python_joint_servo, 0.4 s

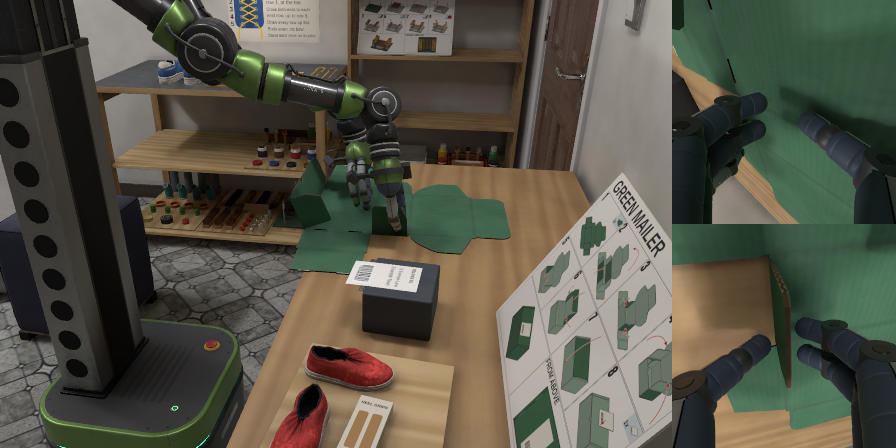R joints -13 44 32 -30 -73 -69, 716 -101 841, 17 23 -96, -8 97 22, 19, tips 0 -19 145, 12 17 147, -12 17 147. L joints -14 21 64 -2 -70 -76, 632 4 829, 20 -66 -72, 18 75 -64, 23, tips 0 20 145, 12 -21 147, -12 -21 147. Torso joints 695. Base. Camera 795 -1217 1378, -17 88 -44, 98 18 -1
right.servo_j([-0.227, 0.760, 0.564, -0.522, -1.283, -1.201])
right.gripper.move(0.019)
right.move_thumb(0.000, -0.019, 0.145)
right.move_index(0.012, 0.017, 0.147)
right.move_middle(-0.012, 0.017, 0.147)
left.servo_j([-0.243, 0.369, 1.121, -0.043, -1.218, -1.324])
left.gripper.move(0.023)
left.move_thumb(0.000, 0.020, 0.145)
left.move_index(0.012, -0.021, 0.147)
left.move_middle(-0.012, -0.021, 0.147)
torso.move(0.695)
base.move(0.000, 0.000, 0.000)

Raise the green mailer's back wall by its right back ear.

right.servo_j([-0.227, 0.772, 0.541, -0.523, -1.274, -1.196])
right.gripper.move(0.007)
right.move_thumb(0.000, -0.013, 0.145)
right.move_index(0.012, 0.010, 0.147)
right.move_middle(-0.012, 0.010, 0.147)
left.servo_j([-0.245, 0.375, 1.078, -0.039, -1.196, -1.322])
left.gripper.move(0.056)
left.move_thumb(0.000, 0.052, 0.148)
left.move_index(0.012, -0.022, 0.147)
left.move_middle(-0.012, -0.022, 0.147)
torso.move(0.694)
